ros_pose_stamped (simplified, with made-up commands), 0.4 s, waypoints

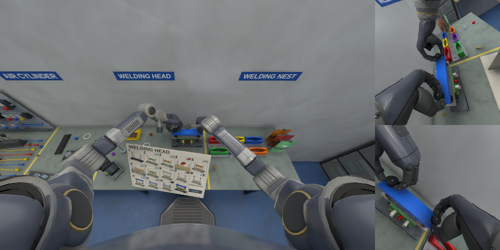R 531 -76 171, -1 -1 -100, 99 12 -1, 26, tips 15 27 124, 24 68 125, 7 67 125, -9 40 58, -22 40 53. L 531 80 172, 0 1 -100, -35 94 1, 24, tips 17 -28 124, 23 -66 125, 6 -68 125, -10 -41 57, -22 -42 51. Base. Head 0 54. Camera 106 1 821, 58 0 -81, 0 -100 0
right_pose: {position: {x: 0.5312, y: -0.0761, z: 0.1712}, orientation: {x: 0.664, y: 0.748, z: -0.005, w: 0.000}}
right_gripper: {position: 0.0260}
right_thumb: {thumb_x: 0.0150, thumb_y: 0.0268, thumb_z: 0.1235}
right_index: {index_x: 0.0243, index_y: 0.0681, index_z: 0.1254}
right_middle: {middle_x: 0.0067, middle_y: 0.0675, middle_z: 0.1249}
right_ring: {ring_x: -0.0091, ring_y: 0.0397, ring_z: 0.0579}
right_little: {little_x: -0.0216, little_y: 0.0399, little_z: 0.0526}
left_pose: {position: {x: 0.5306, y: 0.0800, z: 0.1719}, orientation: {x: -0.179, y: 0.984, z: 0.004, w: 0.002}}
left_gripper: {position: 0.0238}
left_thumb: {thumb_x: 0.0170, thumb_y: -0.0279, thumb_z: 0.1235}
left_index: {index_x: 0.0234, index_y: -0.0657, index_z: 0.1246}
left_middle: {middle_x: 0.0063, middle_y: -0.0675, middle_z: 0.1249}
left_ring: {ring_x: -0.0097, ring_y: -0.0410, ring_z: 0.0573}
left_little: {little_x: -0.0218, little_y: -0.0419, little_z: 0.0514}
base: {forward: 0.0000, left: 0.0000, turn_left: 0.000}
head: {pan: 0.000, tilt: 0.950}

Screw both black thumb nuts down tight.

right_pose: {position: {x: 0.5319, y: -0.0772, z: 0.1704}, orientation: {x: 0.351, y: 0.937, z: -0.005, w: 0.000}}
right_gripper: {position: 0.0270}
right_thumb: {thumb_x: 0.0150, thumb_y: 0.0258, thumb_z: 0.1235}
right_index: {index_x: 0.0242, index_y: 0.0675, index_z: 0.1254}
right_middle: {middle_x: 0.0067, middle_y: 0.0682, middle_z: 0.1248}
right_ring: {ring_x: -0.0102, ring_y: 0.0397, ring_z: 0.0589}
right_little: {little_x: -0.0216, little_y: 0.0399, little_z: 0.0536}
left_pose: {position: {x: 0.5324, y: 0.0783, z: 0.1719}, orientation: {x: -0.521, y: 0.853, z: 0.003, w: -0.001}}
left_gripper: {position: 0.0213}
left_thumb: {thumb_x: 0.0173, thumb_y: -0.0292, thumb_z: 0.1231}
left_index: {index_x: 0.0237, index_y: -0.0651, index_z: 0.1243}
left_middle: {middle_x: 0.0062, middle_y: -0.0671, middle_z: 0.1248}
left_ring: {ring_x: -0.0098, ring_y: -0.0409, ring_z: 0.0573}
left_little: {little_x: -0.0213, little_y: -0.0418, little_z: 0.0516}
base: {forward: -0.0001, left: -0.0002, turn_left: 0.000}
